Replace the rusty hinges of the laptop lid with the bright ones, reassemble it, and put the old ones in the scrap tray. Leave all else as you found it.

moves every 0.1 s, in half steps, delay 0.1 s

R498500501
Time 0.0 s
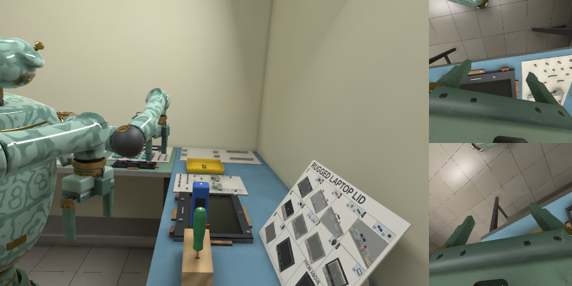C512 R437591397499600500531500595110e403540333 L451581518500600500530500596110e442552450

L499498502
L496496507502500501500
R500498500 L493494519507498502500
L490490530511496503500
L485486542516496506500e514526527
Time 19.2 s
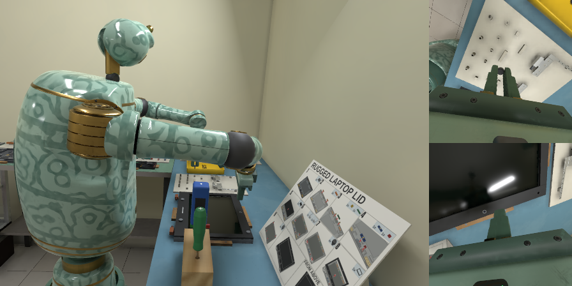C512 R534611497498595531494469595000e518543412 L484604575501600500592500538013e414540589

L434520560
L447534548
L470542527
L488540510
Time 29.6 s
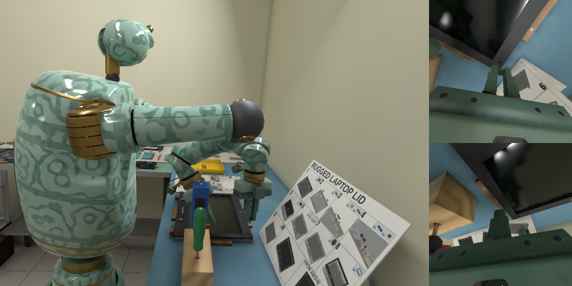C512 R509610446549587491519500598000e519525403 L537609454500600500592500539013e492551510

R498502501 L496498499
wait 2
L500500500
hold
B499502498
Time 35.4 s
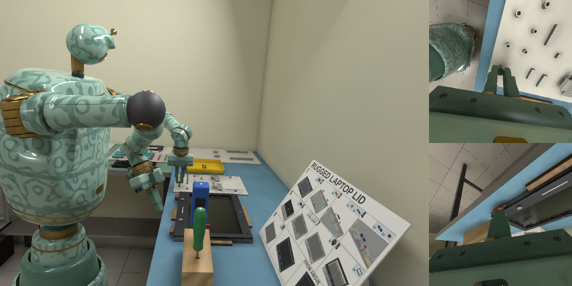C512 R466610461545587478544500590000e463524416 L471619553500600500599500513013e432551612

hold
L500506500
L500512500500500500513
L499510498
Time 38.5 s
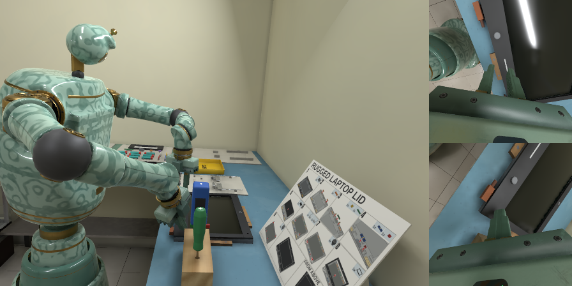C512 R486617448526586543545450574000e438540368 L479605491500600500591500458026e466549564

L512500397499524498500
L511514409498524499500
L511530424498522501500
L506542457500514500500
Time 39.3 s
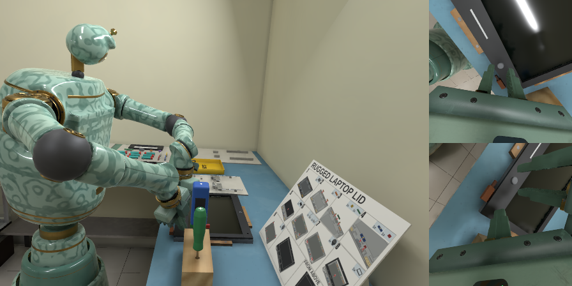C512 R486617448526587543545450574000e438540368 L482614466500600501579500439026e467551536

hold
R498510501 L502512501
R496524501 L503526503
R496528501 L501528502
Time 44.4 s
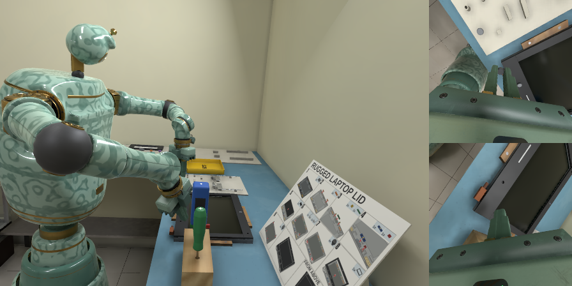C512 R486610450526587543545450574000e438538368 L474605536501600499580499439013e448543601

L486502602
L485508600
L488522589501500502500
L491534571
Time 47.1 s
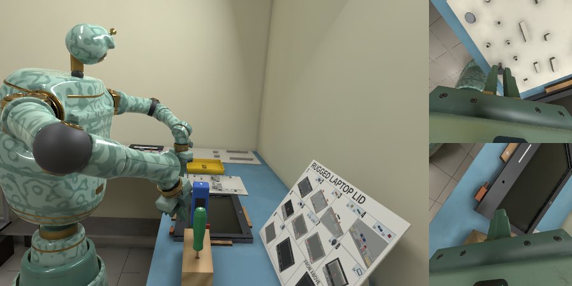C512 R486610450526587543545450574000e438538368 L470617564500600500580500439013e425543617

L498494501
L498486501
L498480499
L499486498
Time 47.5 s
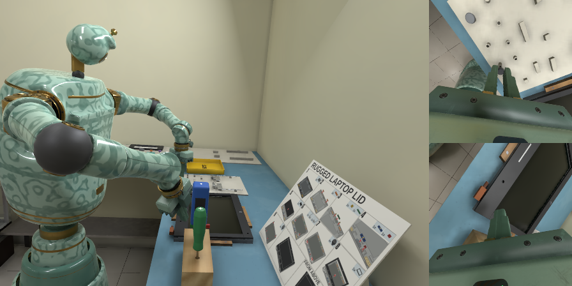C512 R487610450526587543545450574000e438538368 L470616564500600500580500439013e425543618

hold
hold
hold
L498498501
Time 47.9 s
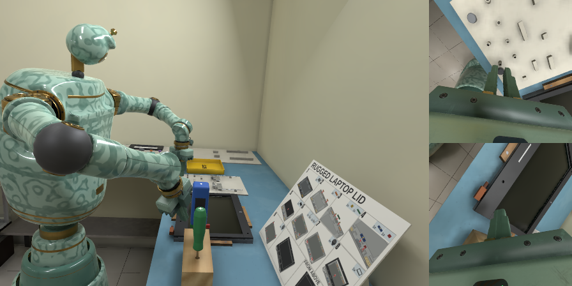C512 R487610450526587543545450574000e438538368 L470614564500600500580500439013e425542618

hold
hold
L499500502
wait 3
L500508500
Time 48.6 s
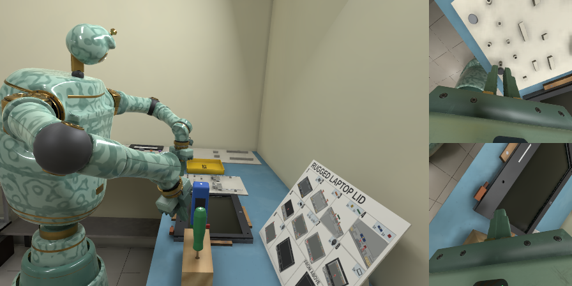C512 R487610450526587543545450574000e438538368 L470614564500600500580500439013e425542618

L500516500
L500518500
L498514501
L498508501
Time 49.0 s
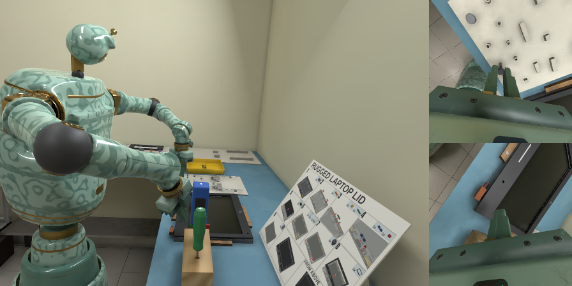C512 R487610450526587543545450574000e438538368 L470617564500600500580500439013e425543618

hold
hold
hold
L500506500
L500512500500500500513
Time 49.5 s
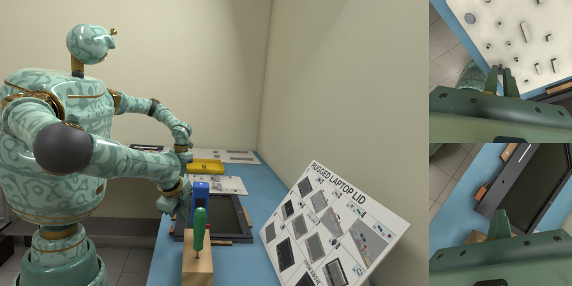C512 R487610450526587543545450574000e438538368 L470618564500600500580500439013e425544618

hold
L498502501
hold
hold
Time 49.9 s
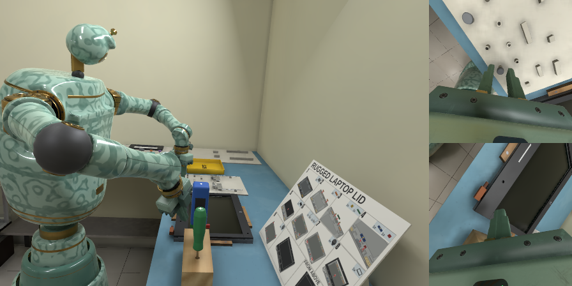C512 R487610450526587543545450574000e438538368 L470620564500600500580500439026e425544617

hold
R494498531500484500500 L500470494
R490498561500470500500 L502442485
R490496576500464500500 L508438454e532480487
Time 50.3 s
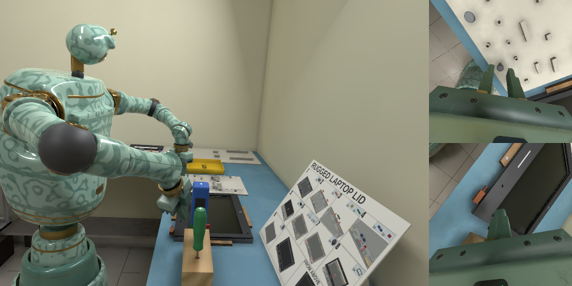C512 R486610454522587545539450577000e439538370 L470615563500600500580500439026e425544618

R489496576500462500500 L512452419
R489498576500462500500 L516468398
R489502576500462500500e544498560 L517482391
R489508576500462500500 L519490391
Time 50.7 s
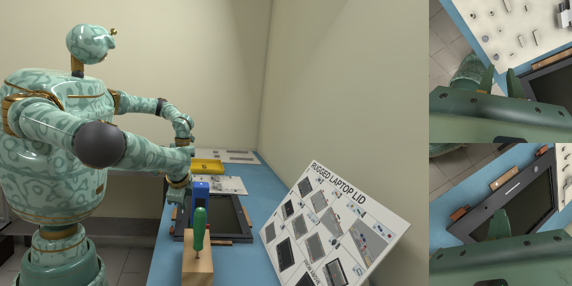C512 R484610471509587549516450585000e449538381 L473607546500600500579500439026e437542611

R489516570500464500500 L519492391
R490532546500472500500 L516492389
R494538523501482498500 L515496392499500498500
R496526507501492498500 L515512400
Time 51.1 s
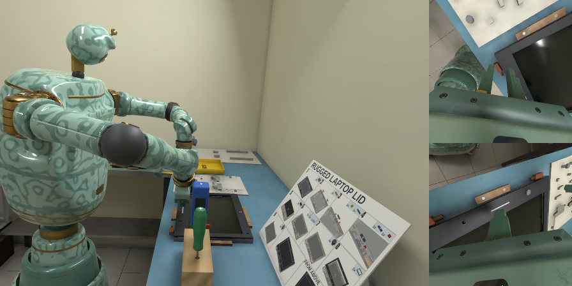C512 R482615483497587550496450587000e457540393 L476605523499600500580501439026e454544594

R497510503 L513528415
R500500500500500500500 L507540450
L501542483
L500528500
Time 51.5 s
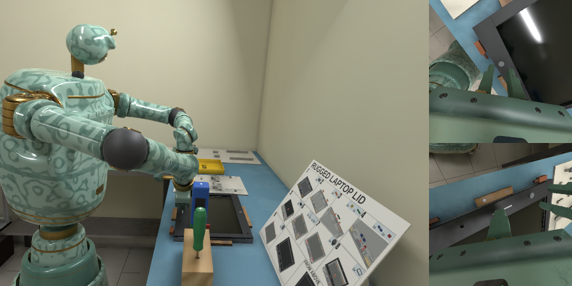C512 R482617484497586550494450586000e457543395 L479611508500600501580500439026e462549578

hold
hold
hold
R500510500 L500514500
R500522500 L502526499
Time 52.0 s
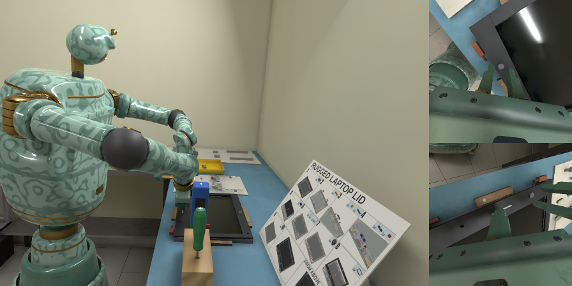C512 R482617484497586550494450586000e457543395 L479614508500600500580500439026e462551578

R500526500 L500528500
R500522500 L500522500
R500524500 L500514500
Le502496499
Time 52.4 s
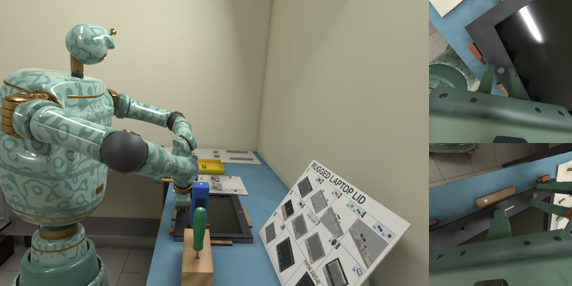C512 R482620484497586551494449586000e457545395 L479619508500600500580500439026e461554577

hold
L502498501500500500475
hold
hold
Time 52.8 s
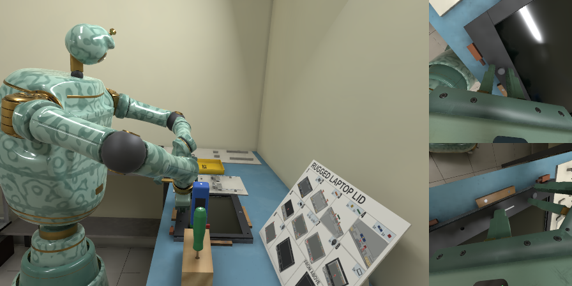C512 R482620484497586551494449586000e457545395 L479620508501600500580500439013e461554577

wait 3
L502488501
L502478501
L502466501
L502460501
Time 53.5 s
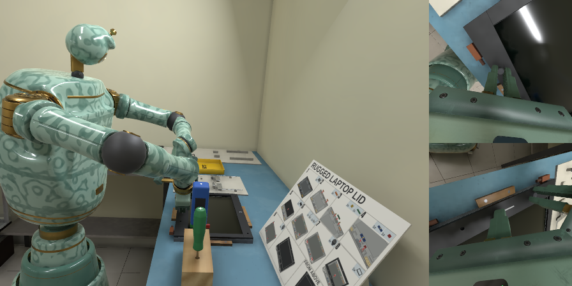C512 R482620484496586551494449586000e457545395 L479619508500600500580500439013e461554577

hold
L502496499
hold
hold
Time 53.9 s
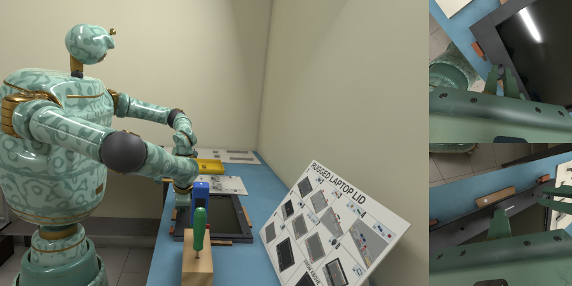C512 R482620484497586551494449586000e457545395 L479614508500600500580500440013e462551578

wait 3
L504502501
hold
L504502499
hold
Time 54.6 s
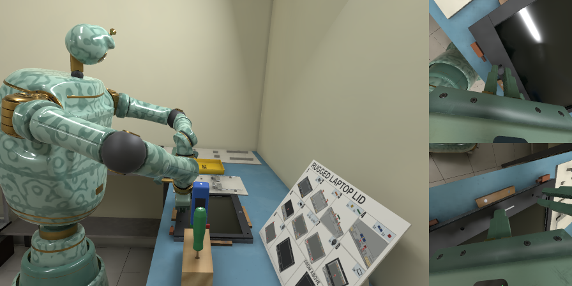C512 R482620484497586551494449586000e457545395 L479614508500600500580500439013e462551578

hold
R499496502 L499472517
R498468507 L496448538
R499448511 L490450567
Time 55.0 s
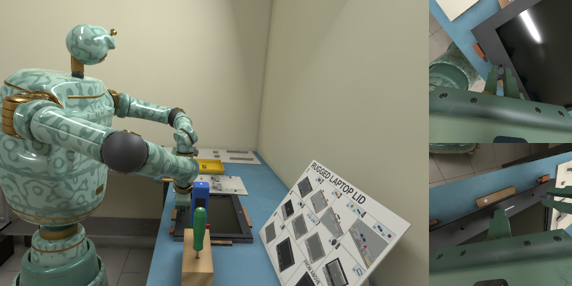C512 R482619484496586550494450586000e457545395 L479611511501600500580499439013e462550579

R496448509 L482468590
R497470505 L482486603
L482496605
R500500500 L482500605
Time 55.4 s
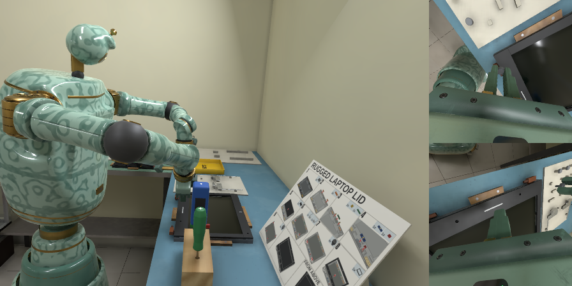C512 R482610485497587550494450586000e457539395 L476605530501600499580499439013e453544595

L482500605
L482502605501500502500
L482502605
L482504605
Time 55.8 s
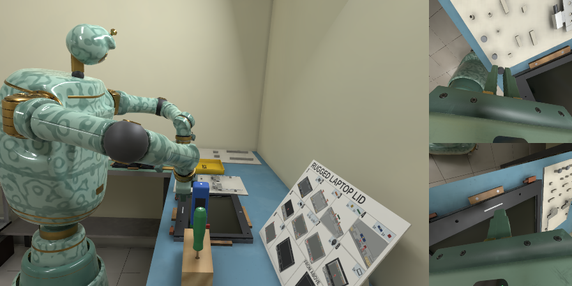C512 R482610485497586550494450586000e457539395 L473605552500600499580499439013e437541611

L481508601
L484520590
L488534574
L492542544
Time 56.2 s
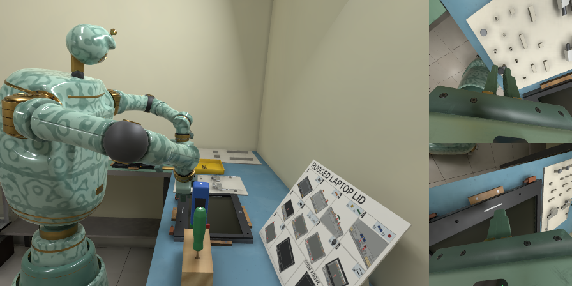C512 R482610486497586550494450586000e457539395 L469608572500600499580500439013e419539621

L496540516
L501526502
hold
hold
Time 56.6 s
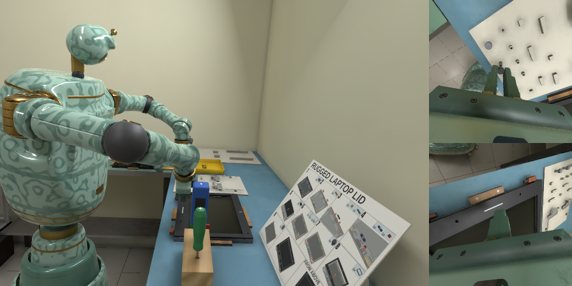C512 R482610485497586550494450586000e457539395 L469615576500600500580500439013e416540622

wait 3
L498498499
L496498499
hold
hold
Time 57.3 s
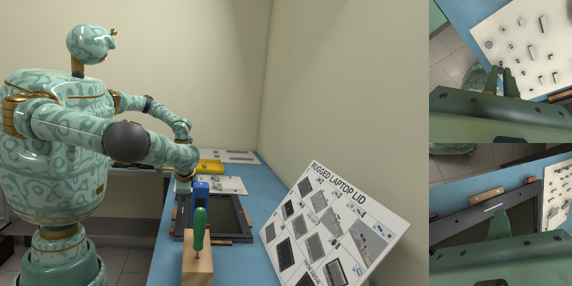C512 R482610485497586550494450586000e458539395 L468615576500600500580500439013e416540622

hold
L500506500
L502514499
L502516499
L500514500
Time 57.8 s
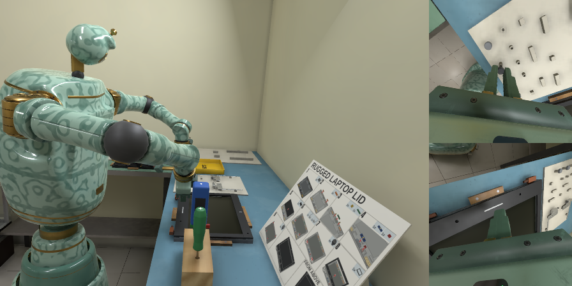C512 R482610485497586550494450586000e458539395 L469617576500600500580500439013e416541621

L498508501
hold
L500500500
hold
L500500500
L500506500
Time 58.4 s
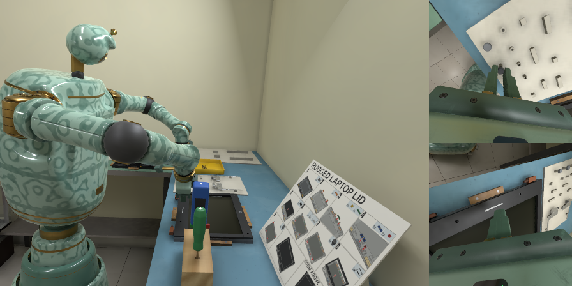C512 R482610485497586550494450586000e458539395 L469618576500600500580500439013e417542621

L500512500500500500513
hold
L498502499
hold
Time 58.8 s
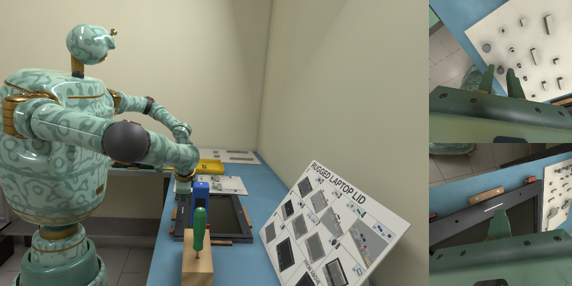C512 R482610485497586550494450586000e458539395 L469620576500600500580500440026e417542621

hold
hold
R498470492498504501500 L501470496500498500500
R493444477494508500500 L502442487500492500500
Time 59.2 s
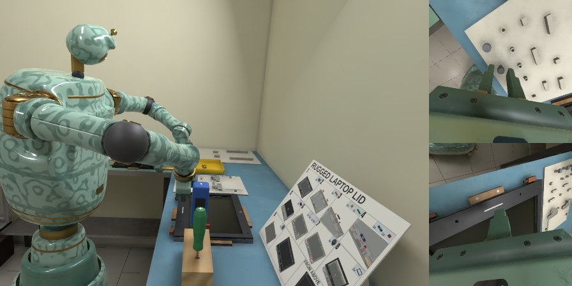C512 R482610485497587550494450586000e458539395 L469620576500600500580500440026e417542621

R486444444487514499500 L506434457500486500500e523482493
R477460411484520501500 L510446424500480500537
R473476391484524501500 L513462401500476500500
R472486387482524501500 L515478394500476500500
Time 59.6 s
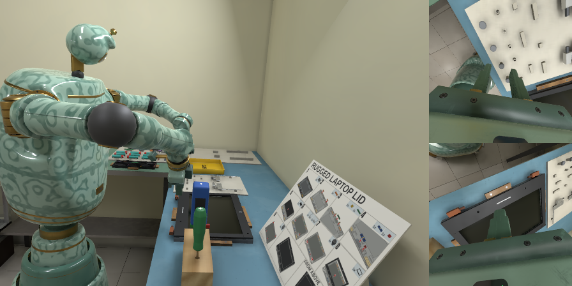C512 R478599472503591542505458591000e453529387 L471607565500600500586500449052e422539619

R470490388480524504500e444466437 L515486392500478500500
R469492386481524506500e439470439 L515488394500478500500
R469492384483524505500 L515488392500476500500
R467492385483522505500 L515486392500476500500
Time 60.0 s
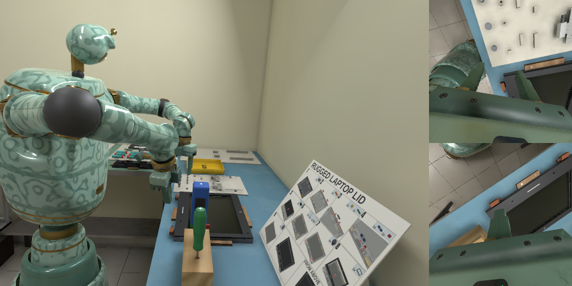C512 R472597448507595529522470593000e441522372 L474604542500600500594500465063e440542608

R467490387481524506500 L513488392499476498500
R467490387481524507500 L515488394499476498500
R467490387481524507500 L515488394498478499500
R467490385482524509500 L515488392498478501500
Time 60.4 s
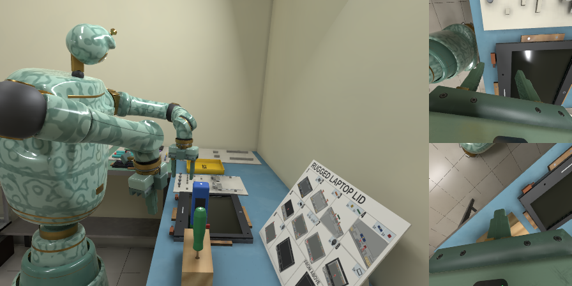C512 R465595424507598516539482590000e424521359 L477602519500600501598500482063e456545590

R467490387482524509500e421530462 L513490392500478500500
R469490390482522509500e423538470 L514494396499476498500e536500402
R473492406486518508500 L514508404499478498500
R478494429490514507500 L512522419498482499500
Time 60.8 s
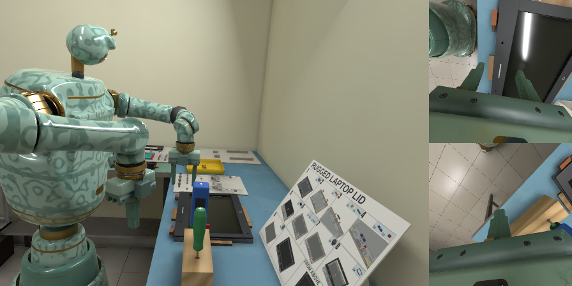C512 R459593401503600504554495584000e406527351 L480600496500600501600500499063e466546569

R487498462493510506500 L505538453498488499500
R496498487 L502542485498494499500
L502528501
L501510502500500500500
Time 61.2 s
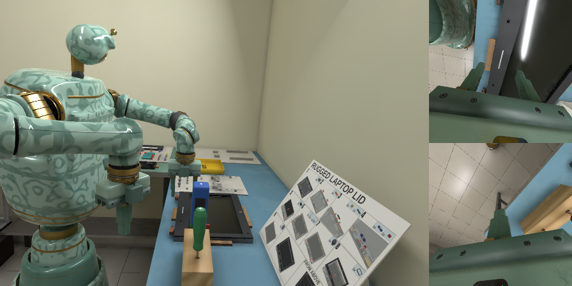C512 R456592394500600501559499581000e400529350 L482608487500600500600500507063e467551558

hold
hold
hold
hold
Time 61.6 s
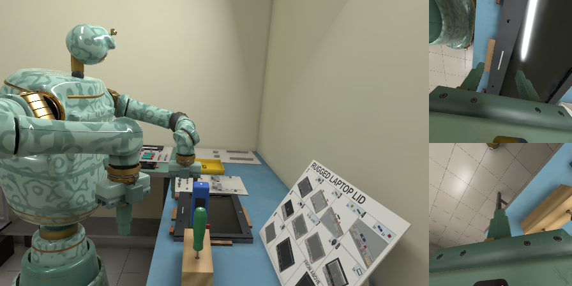C512 R456592394500600500559500581000e400529350 L482608487500600500600500507063e467552558

L499498502
hold
L499500502
hold
hold
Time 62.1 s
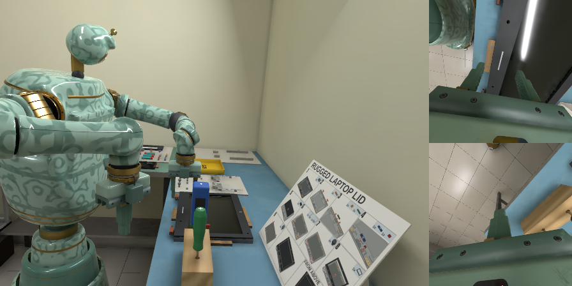C512 R456592394500600500559500581000e400529350 L482608488500600500600500507063e467552558

hold
L500518500
L500536500
L498546501
L498544501
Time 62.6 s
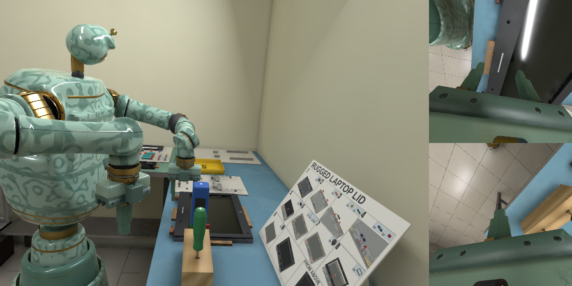C512 R456592394500600500559500581000e400529350 L482612488500600500600500507063e466554558

L498536501
L500528500
L500516500
hold
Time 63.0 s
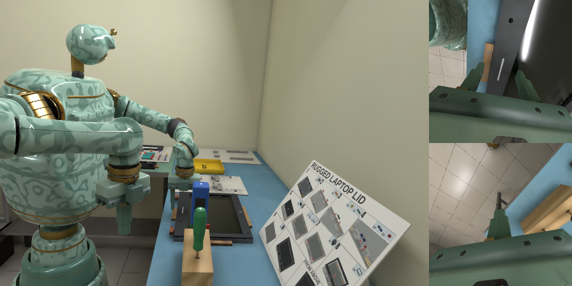C512 R456592394500600500559500581000e400529350 L482620488500600500600500507063e465559557

hold
L498498501498500501460
L498500501498500501460
L498500501500500500460
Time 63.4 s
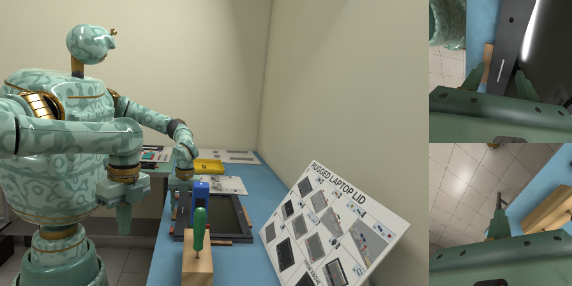C512 R456592394500600500559500581000e400529350 L482621488500600500600500507045e465559558

L498500501500500500490
L498500501500500500490
L498500501500500500490
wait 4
L500464500
L500428500
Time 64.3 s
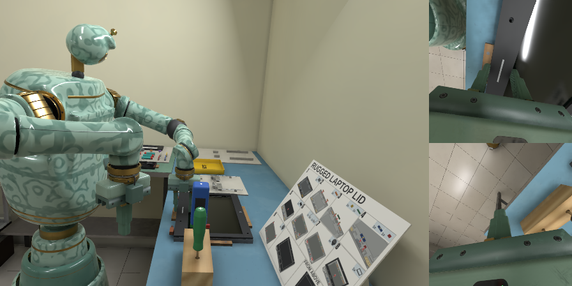C512 R456592394500600500559500581000e400529350 L481621488499600500600501507041e465559558

L500404500
L498402501
L500416500
L500436500
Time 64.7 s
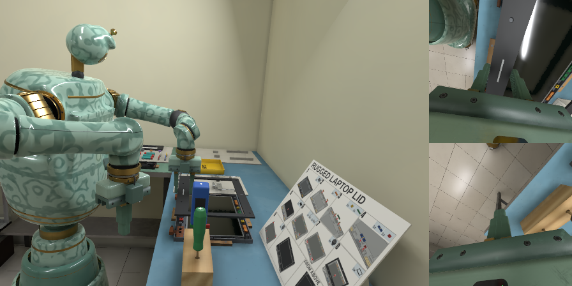C512 R456592394500600500559500581000e400529350 L481601488500600499600500507041e467549559

L500464500
hold
hold
hold
hold
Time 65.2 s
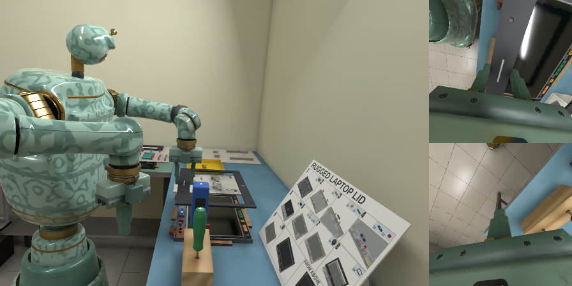C512 R456592394500600500559500581000e400529350 L482595488499600499600501507041e468544559

L498498501501500498500
L499500498
hold
hold
hold
